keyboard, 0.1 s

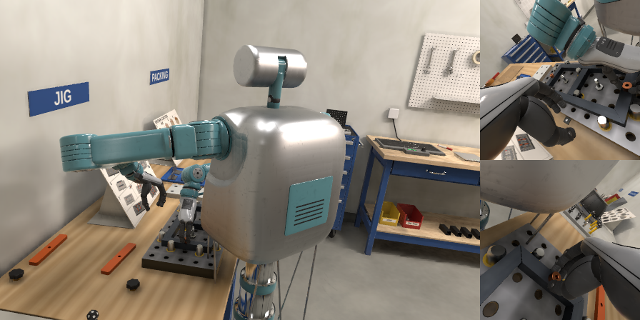R -121 656 1113, 1 100 1, -12 1 -99, 12, tips 15 33 124, 23 61 125, 6 60 125. L -255 580 1189, 11 99 -7, -61 1 -79, 39, tips 15 -20 124, 24 -74 125, 7 -74 125. Base. Camera 733, 3 30 95, 100 -10 0

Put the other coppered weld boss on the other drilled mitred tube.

R> x12 thumb 0 -2 1 index 0 2 0 middle 0 1 0 L> z6 thumb 0 4 0 index 0 -4 0 middle 0 -4 0
